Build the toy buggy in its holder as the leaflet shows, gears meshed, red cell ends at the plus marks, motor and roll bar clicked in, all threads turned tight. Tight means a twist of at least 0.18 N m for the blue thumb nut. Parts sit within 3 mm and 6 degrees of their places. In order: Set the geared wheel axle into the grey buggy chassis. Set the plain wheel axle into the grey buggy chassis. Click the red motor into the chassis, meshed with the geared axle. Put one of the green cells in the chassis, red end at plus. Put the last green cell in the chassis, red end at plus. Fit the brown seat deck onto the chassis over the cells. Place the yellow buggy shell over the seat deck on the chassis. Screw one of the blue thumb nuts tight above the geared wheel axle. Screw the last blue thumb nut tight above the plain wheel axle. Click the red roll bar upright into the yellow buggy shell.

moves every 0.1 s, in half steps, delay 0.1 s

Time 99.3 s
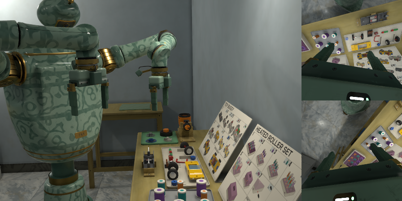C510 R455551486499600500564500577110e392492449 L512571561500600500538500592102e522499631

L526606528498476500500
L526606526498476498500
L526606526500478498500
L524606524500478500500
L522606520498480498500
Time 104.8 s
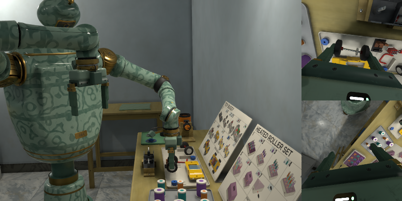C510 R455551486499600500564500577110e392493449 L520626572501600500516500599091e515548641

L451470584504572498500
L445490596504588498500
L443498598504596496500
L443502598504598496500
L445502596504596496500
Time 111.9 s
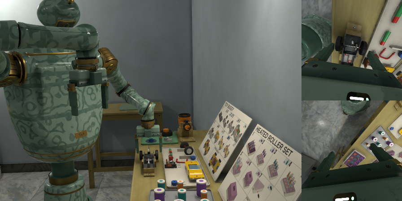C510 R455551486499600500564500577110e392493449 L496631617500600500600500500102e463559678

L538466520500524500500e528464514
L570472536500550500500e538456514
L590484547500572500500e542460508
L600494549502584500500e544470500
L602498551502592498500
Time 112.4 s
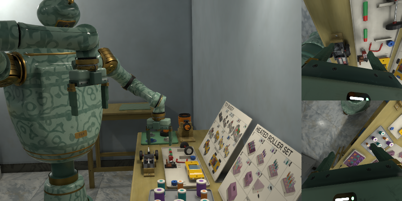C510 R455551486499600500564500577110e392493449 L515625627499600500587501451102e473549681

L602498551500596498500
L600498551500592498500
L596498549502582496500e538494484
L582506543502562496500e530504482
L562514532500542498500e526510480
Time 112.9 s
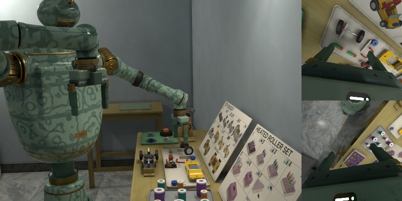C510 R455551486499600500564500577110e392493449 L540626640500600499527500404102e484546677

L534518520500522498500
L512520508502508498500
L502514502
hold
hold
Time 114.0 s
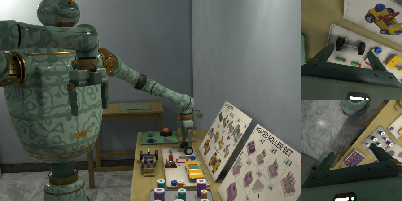C510 R455551486499600500564500577110e392492449 L544634644500600501518501402102e486551674

L498534504
L498520502
L500508500
hold
hold
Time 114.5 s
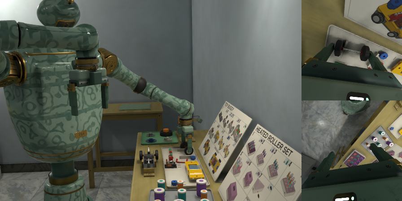C510 R455551486499600500564500577110e392492449 L544640644500600501519501402102e485554672

hold
L500500500500498500485
hold
L498498500500500500500
hold
hold
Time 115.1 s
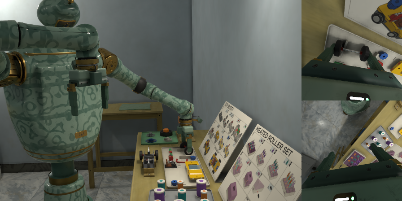C510 R455551486499600500564500577110e392492449 L544640644500600501519501402091e485554672

L500500500
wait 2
L500484500
L498464500
L494436498
L488418488500496500500e498446528
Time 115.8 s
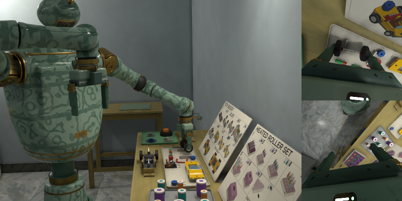C510 R455551486499600500564500577110e392492449 L544632644501600501520500402092e485548675

L464434462500478500500e494464520
L440462436500458500500e490482514
L429482422498446500500e496492506
L425494417496440500500e502500498
L425500417496436498500e508506492
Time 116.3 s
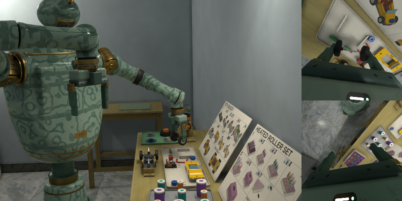C510 R455551486499600500564500577110e392492449 L529622627502600501555500417092e484543678

L425500417496434498500e514514486
L425500417496432498500e516526480
L427500418496432498500e512544472
L427498418494436498500e500566464
L427500418494438498500e490582454
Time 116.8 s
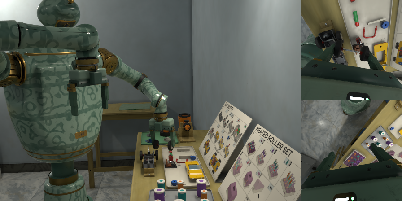C510 R455551486499600500564500577110e392493449 L509622604505600501594496465092e487553672

L431506422494444498500e482588444
L438514428496452498500e476584440
L456532448496470498500
L478546472498488500500
L490540492
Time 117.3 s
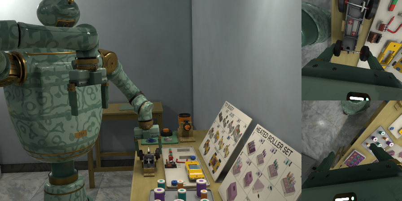C510 R455551486499600500564500577110e392492449 L495629588507600501600493500091e480573659

L498526498
L500512500
hold
L500500502
hold
hold
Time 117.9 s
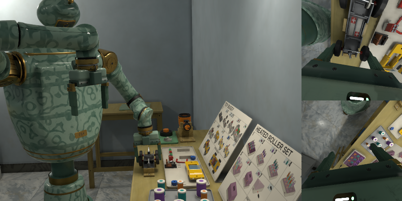C510 R455551486499600500564500577110e392492449 L495633588506600500600494500091e479574659

hold
L498500502
L498502504500498498500
L498504506500496498500
L498508504
L500508502
L500504500
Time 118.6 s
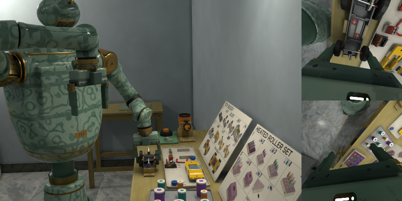C510 R455551486499600500564500577110e392492449 L495634589507600501600493502091e478574659

L500504500500500506500
L500508500500500512500
L500508500500500512500
L500508500
L500510500
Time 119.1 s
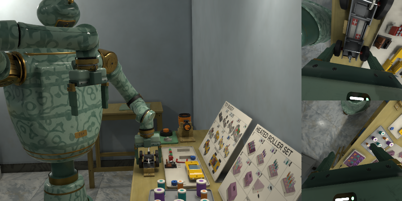C510 R455551486499600500564500577110e392492449 L495636589500600501600500502091e479574658

L498508500
L498504500
hold
hold
L500500500
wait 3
L500500500500500500510
L500500500500500500508
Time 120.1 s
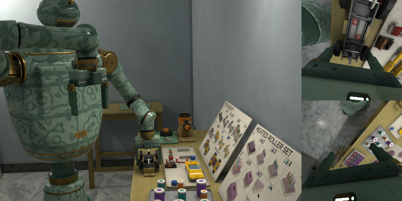C510 R455551486499600500564500577110e392492449 L495637589500600501600500502091e479574658

hold
hold
L498494500
L498484502
L500472502
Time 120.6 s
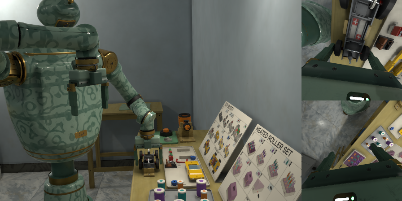C510 R455551486499600500564500577110e392492449 L495636589500600500600500502099e479574659

L500464502
L498466500
L500480500
L500494500
hold
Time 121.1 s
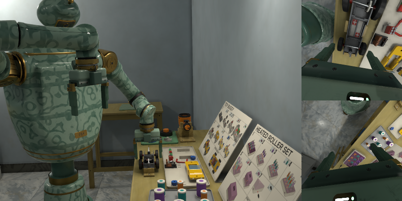C510 R455551486499600500564500577110e392492449 L495630589500600501600500502099e482571660

hold
L510496506500500500460
L524490516500498500460
L546490534500494500460e510470524
L566494548500490500461e510462532
L576498555498488500500e510458532
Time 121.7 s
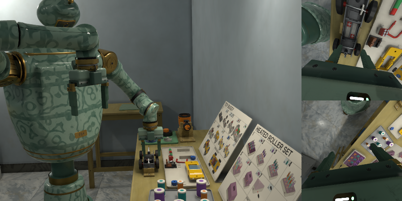C510 R455551486499600500564500577110e392492449 L502628594500600501600500505043e484565664

L576500553498488500500e508462528
L566500546498490500500e506472518
L552502536500494498500
L534504524500496498500
L518506514
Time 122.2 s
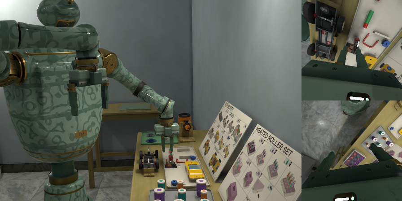C510 R455551486499600500564500577110e392492449 L520629606500600499599500514027e486558669

L508504506
hold
hold
hold
hold
L498510504502500502500
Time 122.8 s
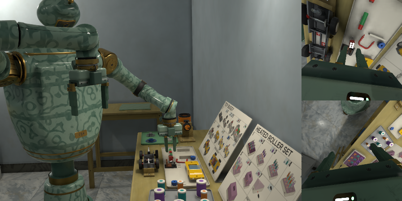C510 R455551486499600500564500577110e392492449 L521629608500600499599500514027e486558669

L498522506
L498534506502498502500
L498540506
L500532502502498500500
L500520500
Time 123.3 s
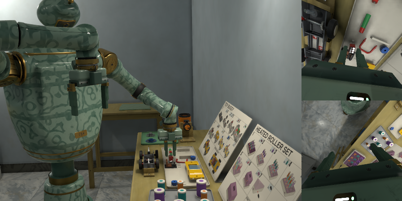C510 R455551486499600500564500577110e392492449 L521637609498600501599502515027e484563666

hold
L500502502
hold
hold
L500498500500500500483
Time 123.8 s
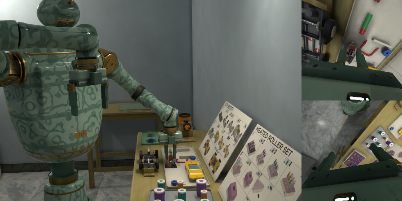C510 R455551486499600500564500577110e392492449 L521639609499600501599501516027e483564666

hold
hold
hold
L498500500500500500493
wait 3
L500484500
L496464500500502500500e506482512
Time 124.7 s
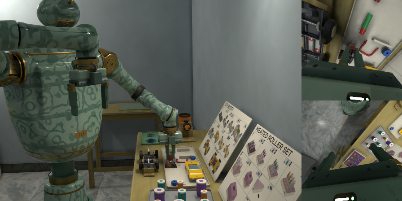C510 R455551486499600500564500577110e392492449 L521639609498600501599501516016e484563666

L480444504498510500500e506462526
L464436508498524498500e504446538
L458450508496554496500e494448538
L456472506494582492500e482458536
L456486506494592490500e474466534
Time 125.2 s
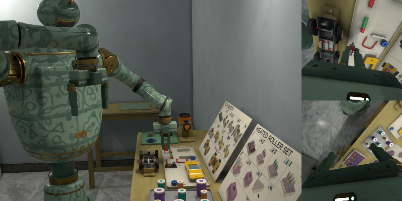C510 R455551486499600500564500577110e392492449 L514625610502600498599498486016e482551675

L458492506494592488500e468474530
L458496506496594484500
L458500506498594482500
L458502506500590482500
L460502506500584482500
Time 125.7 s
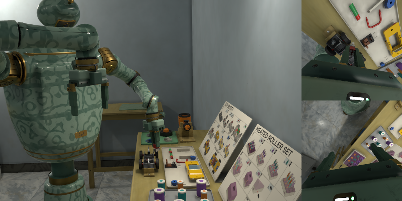C510 R455551486499600500564500577110e392492449 L503624612510599489550486415016e475543683

L462504506500572482500e470480518
L466506506500556486500e474486514
L474510506500532492500
L484514504
L494510502500502500500
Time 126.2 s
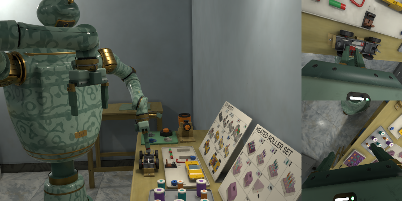C510 R455551486499600500564500577110e392492449 L494626614514598483500483401016e469541685

hold
hold
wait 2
L500500502
L504502506
L506502508
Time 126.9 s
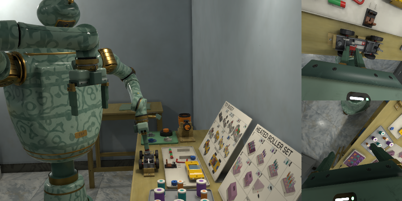C510 R455551486499600500564500577110e392492449 L494627615514598483500483401016e469540686

L504506506502500498500
L502508502
L500510500
L500510500
L500508500
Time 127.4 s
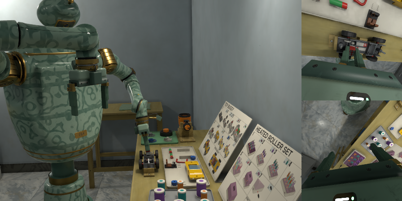C510 R455551486499600500564500577110e392492449 L495630615515598484500484401016e469542685

L500508500
L500506498
L500506498
L498504502
L496502506
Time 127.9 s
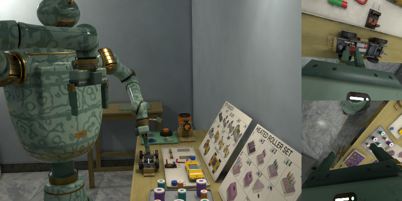C510 R455551486499600500564500577110e392492449 L495632615515598484500484401016e469543685

L496502504504498504500
L498502500510498510500
L502502500516500514500
L504502500518500514500
L504502500518500514500
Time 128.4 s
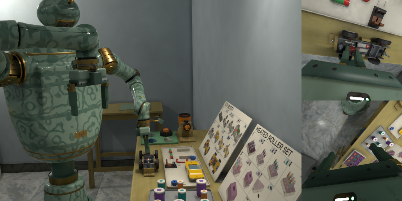C510 R455552486499600500564500577110e392492449 L494632615506600493502493400016e478544681

L504504502516500512500
L504506502510500506500
L504510504
L504512504502500500500
L502514504
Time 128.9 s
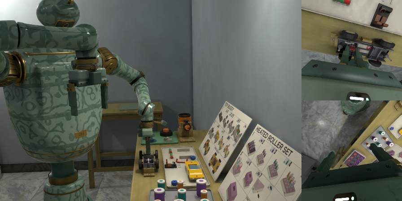C510 R454551486499600500564500577110e392492449 L495633614499600500502500400016e483546678

L504512504
L504506506
L504502506
hold
hold
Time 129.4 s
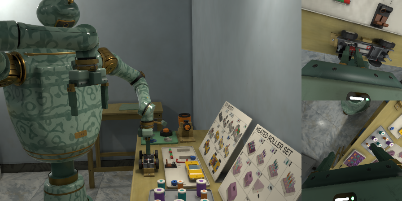C510 R455551485499600500564500577110e392492449 L495633614499600500502500400016e483546678

hold
L500500502500500500500
hold
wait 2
L500500500
hold
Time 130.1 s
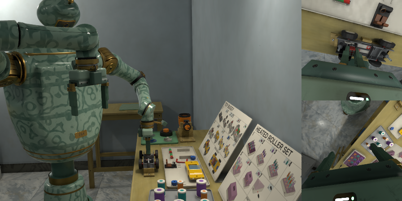C510 R455551486499600500564500577110e392492449 L495633614499600500502500400016e483546678

hold
hold
hold
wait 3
L500500500500500500510
L500500500500500500508
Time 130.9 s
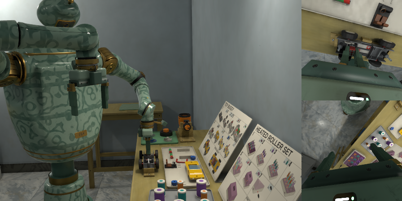C510 R455551486499600500564500577110e392492449 L495633614499600501502501400026e483546678

L500498500
L500488502
L502472506
L514454510500486498500e524446506
L528442514500468500500e516440510
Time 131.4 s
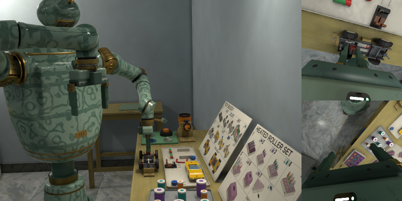C510 R455551486499600500564500577110e392492449 L496627615500600501506501400024e486539679

L542456518500442500500e494468514
L554480524500420500500e464518514
L558494526500408500500e462534510
L556498526500406500500e478524504
L556500526500406500500e494510500
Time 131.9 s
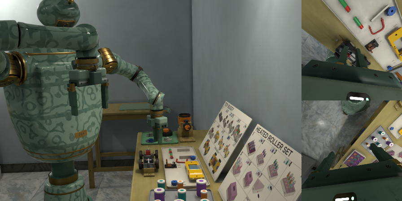C510 R455551486499600500564500577110e392492449 L510621622500600500571501430024e480540681

L556502524500406500500e502506498
L552516524500410500500
L548532522498416500500
L534548514500444498500
L514558506500478498500e500534486
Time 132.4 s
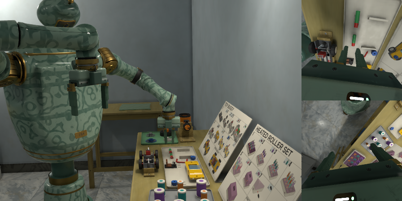C510 R455551486499600500564500577110e392492449 L523628628499600500600501499024e483543679

L504546502
L500530500
L498514500
L498504500
hold
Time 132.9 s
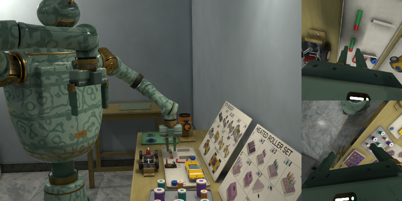C510 R455551486499600500564500577110e392492449 L523636628500600500600500501024e482549677

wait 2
L500508502
L500518504
L500526504
L500530502502498500500
L500524502
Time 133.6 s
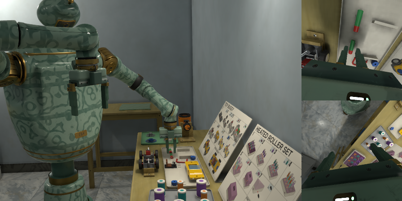C510 R455551486499600500564500577110e392492449 L523640629500600500600500501024e481553676

L500514500
hold
hold
hold
hold
L500500502500500500486
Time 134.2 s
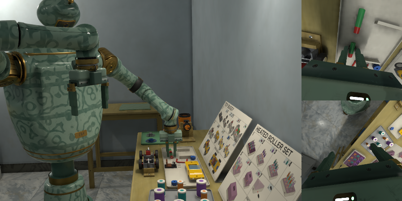C510 R455551486499600500564500577110e392492449 L523643629500600501600500501024e480554675

hold
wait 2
L500498498500500500496
hold
L498500500
hold
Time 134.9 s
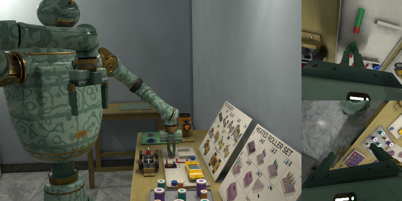C510 R455551486499600500564500577110e392492449 L523643629500600501600500501013e480554675

hold
hold
hold
L500484500
L500466500
L496440500e508454520
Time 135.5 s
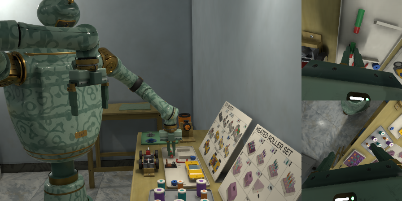C510 R455551486499600500564500577110e392492449 L523640629500600501600500501013e481551676

L490420494e506446522
L468428474e508454516
L446448452e512474504
L432472436
L424492429
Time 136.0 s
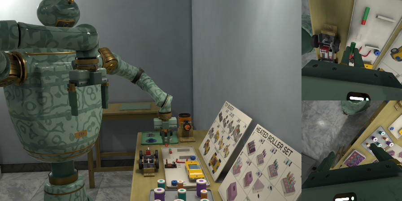C510 R455551486499600500564500577110e392492449 L513624619501600501600499502013e484542679

L424502431e514536476
L432510438e496562474
L452526454
L472540472
L488538486
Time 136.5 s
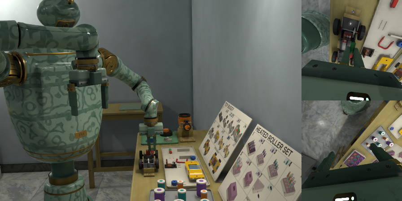C510 R455551486499600500564500577110e392492449 L498629605500600501600500501013e483556672

L496524496
L498510500
hold
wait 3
L500500500
L496502496500500502500
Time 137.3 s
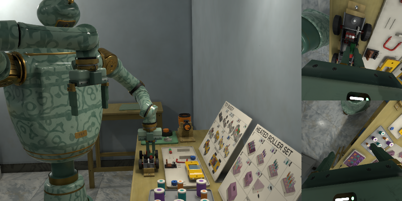C510 R455551486499600500564500577110e392492449 L498633604500600501600500501013e482559671

L494504496
L498504498
L500504500
hold
L498502502
